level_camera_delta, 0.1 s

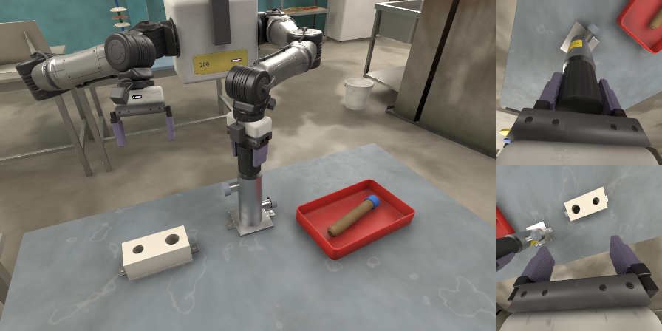R -228 332 577, 7 94 -33, -98 0 -21, 94. L -6 408 616, 0 100 0, 73 0 -68, 56. Camera 632, -1 58 81, 100 2 0

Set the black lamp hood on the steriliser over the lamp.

R500500500 L500501500500552500490
